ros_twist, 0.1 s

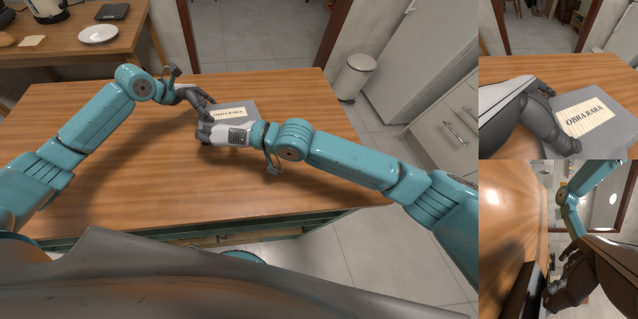R 449 146 77, 58 56 -59, -44 83 35, 41, tips 15 8 117, 15 85 118, 6 43 74. L 553 185 50, -3 -75 -66, -93 -23 30, 67, tips 16 8 122, 15 -106 123, 6 -44 75. Base. Camera 151 14 463, 50 11 -86, 20 -98 0

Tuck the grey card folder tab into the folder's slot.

right_twist: {linear: {x: 0.007, y: 0.005, z: -0.034}, angular: {x: 0.00, y: 0.00, z: 0.00}}
right_gripper: {position: 0.042}
right_thumb: {thumb_x: 0.000, thumb_y: 0.000, thumb_z: 0.000}
right_index: {index_x: 0.000, index_y: 0.000, index_z: 0.000}
right_middle: {middle_x: 0.000, middle_y: 0.000, middle_z: 0.000}
left_twist: {linear: {x: 0.000, y: 0.000, z: 0.000}, angular: {x: 0.00, y: 0.00, z: 0.00}}
left_gripper: {position: 0.067}
left_thumb: {thumb_x: 0.000, thumb_y: 0.000, thumb_z: 0.000}
left_index: {index_x: 0.000, index_y: 0.000, index_z: 0.000}
left_middle: {middle_x: 0.000, middle_y: 0.000, middle_z: 0.000}
cmd_vel: {linear: {x: 0.000, y: 0.000}, angular: {z: 0.00}}
